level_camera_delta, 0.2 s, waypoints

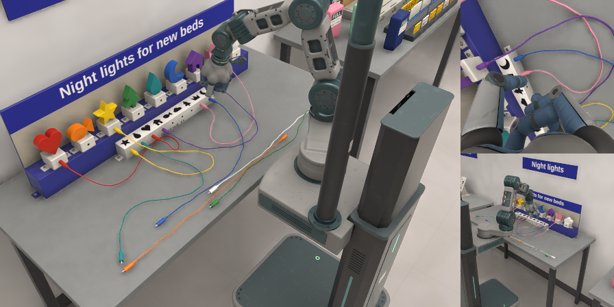R -73 929 1342, -22 96 18, -28 12 -95, 18, tips 0 -39 157, -16 0 127, 0 -2 144, 22 0 96. Base. Camera 1056, 0 67 74, 100 0 0

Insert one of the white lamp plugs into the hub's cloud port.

R507510451504482498485t500499499i499500500m500492493r501500502 B500500500
